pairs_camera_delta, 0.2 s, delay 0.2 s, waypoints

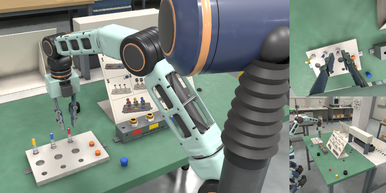R -266 89 1015, -3 86 51, 86 -24 45, 28. Base. Camera 695, 2 -86 -50

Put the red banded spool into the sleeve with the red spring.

position x=+0 y=+19 z=+11 rotation rx=+0.9 ry=+0.0 rz=-0.2 | base forward=+0 left=+0 turn_left=+0.0
